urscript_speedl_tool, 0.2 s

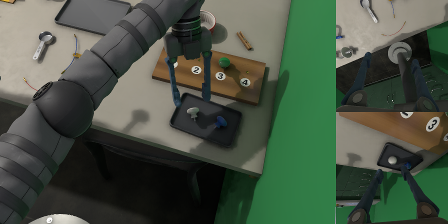R 60 629 383, 11 87 -49, 97 0 23, 56. L -405 512 405, 0 100 0, 64 0 -77, 124. Camera 710, 0 88 48, 100 0 0

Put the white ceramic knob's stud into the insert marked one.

speedl(in_tool([0.000, 0.000, 0.000, 0.00, 0.00, 0.00]), a=5) # right
rq_move(140) # right
speedl(in_tool([0.000, 0.000, 0.000, 0.00, 0.00, 0.00]), a=5) # left
rq_move(0) # left
